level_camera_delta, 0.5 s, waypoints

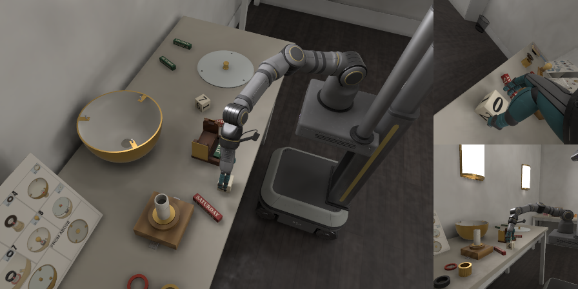R 77 918 573, 0 100 0, -27 0 -96, 60, tips 13 3 105, 18 76 106, 3 75 105. Base. Camera 1759, 4 79 61, 100 -5 0

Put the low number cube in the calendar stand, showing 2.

R500524500500500500486t500508500i500495500m500490500 B500500500
